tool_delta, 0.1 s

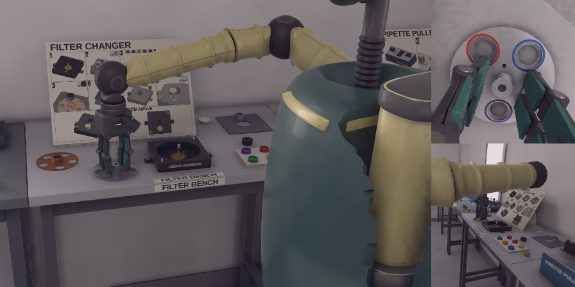R -236 689 1388, 0 100 1, -81 0 -59, 40. Base. Camera 717, 2 41 91, 100 -4 0

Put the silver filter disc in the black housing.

R500500500500500500470
